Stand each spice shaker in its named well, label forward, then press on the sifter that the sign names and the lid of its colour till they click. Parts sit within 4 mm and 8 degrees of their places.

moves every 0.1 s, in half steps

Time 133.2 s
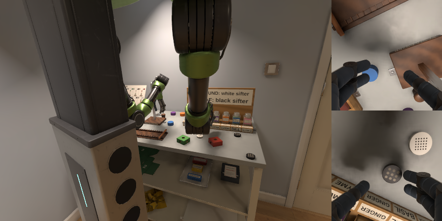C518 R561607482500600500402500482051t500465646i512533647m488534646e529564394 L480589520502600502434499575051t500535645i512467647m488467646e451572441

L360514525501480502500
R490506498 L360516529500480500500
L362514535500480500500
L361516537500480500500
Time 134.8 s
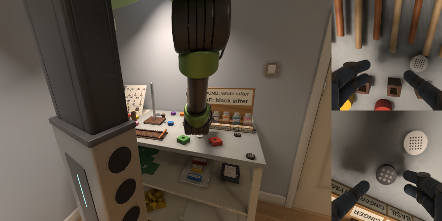C518 R559608482500600500402500482051t500465646i512533647m488534646e528564394 L394603551501600500408501540051t500535645i512467647m488467646e426566461

L410528538501486502500
L426522531501488502500
L444518522501492502500
L461512515501494502500
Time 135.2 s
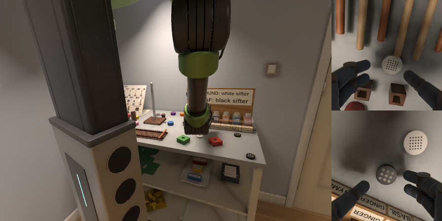C518 R559608482500600500402500482051t500465646i512533647m488534646e528564394 L379608557501600500405501532051t500535645i512467647m488467646e420561468

L477506508
L490500502501498502500
hold
hold
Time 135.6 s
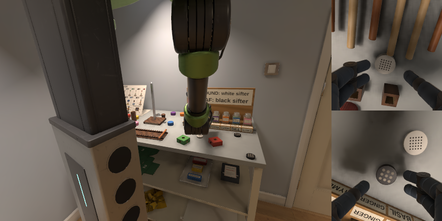C518 R559608482500600500402500482051t500465646i512533647m488534646e528564394 L377608558500600500405500531051t500535645i512467647m488467646e419559470

L501498497
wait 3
R501498497 L503496497
hold
hold
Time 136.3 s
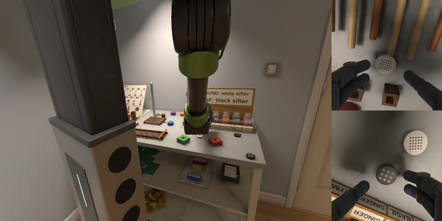C518 R559608482500600500402500482051t500465646i512533647m488534646e528564394 L377608558500600500405500531051t500535645i512467647m488467646e419559470

hold
L501498497
hold
R501500497
R501508497 L500506496
R503526497499500498500 L500524496
R503540497 L500540496
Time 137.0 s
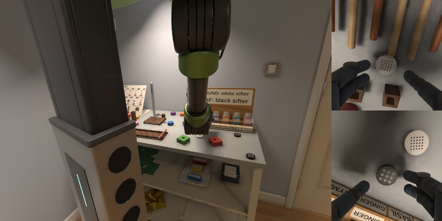C518 R559609482500600500402500482051t500465646i512533647m488534646e528564394 L377609558500600500405500531051t500535645i512467647m488467646e419559469

R501546497 L501546497
R499538498t500505500i500495500m500496501 L501538497t500495500i500505500m500505500
R499524498 L501522497
Rt500505500i500495500m500496500 Li500505500
